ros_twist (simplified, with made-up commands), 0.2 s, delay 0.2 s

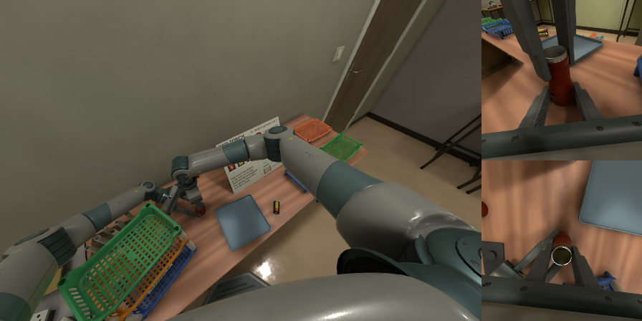R 512 88 86, 0 0 -100, -96 -27 0, 39. L 513 90 19, -35 -81 -47, -92 40 0, 48. Base. Camera 132 -18 776, 64 -17 -75, -25 -97 0

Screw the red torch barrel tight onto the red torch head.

right_twist: {linear: {x: 0.000, y: 0.000, z: 0.000}, angular: {x: 0.04, y: -0.01, z: -0.03}}
right_gripper: {position: 0.054}
left_twist: {linear: {x: 0.000, y: 0.000, z: 0.000}, angular: {x: 0.00, y: 0.00, z: 0.00}}
left_gripper: {position: 0.038}
cmd_vel: {linear: {x: 0.000, y: 0.000}, angular: {z: 0.00}}
